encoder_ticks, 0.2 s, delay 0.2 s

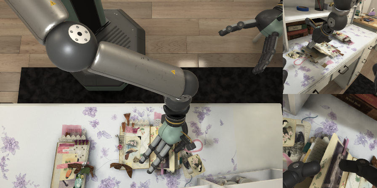R joints 80 10 -119 54 -62 -32 -118, 723 -241 75, 47 -48 -75, -32 -88 36, 24, tips 0 -22 129, 23 101 131, 0 20 130, -23 101 131. L joints 72 28 -84 40 -59 69 111, 651 110 243, -7 -98 -20, -100 5 8, 126, tips 0 76 145, 23 -74 147, 0 -74 147, -23 -74 147. Torso joints 770. Camera 653 -313 929, -17 17 -97, 71 71 0
2960,2162,690,2657,1341,1688,708,24,0,-22,129,23,101,131,0,20,130,-23,101,131,2863,2366,1091,2497,1375,2838,3316,126,0,76,145,23,-74,147,0,-74,147,-23,-74,147,770

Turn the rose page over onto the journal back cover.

2985,2216,715,2746,1283,1669,762,24,0,-21,129,23,103,128,0,20,130,-23,103,128,2863,2365,1091,2497,1375,2838,3316,126,0,76,145,23,-74,147,0,-74,147,-23,-74,147,770
